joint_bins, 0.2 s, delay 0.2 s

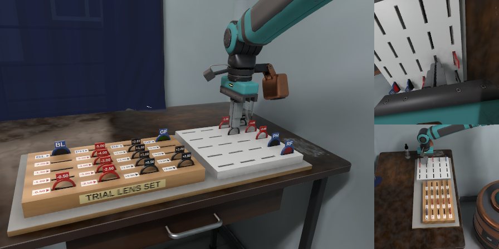R joints 10 8 106 0 66 79, 701 -115 67, 0 0 -100, 100 1 0, 3. Camera 68 317 338, 85 -39 -35, -40 -92 4

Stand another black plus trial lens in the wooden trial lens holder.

128 126 125 128 133 128 0
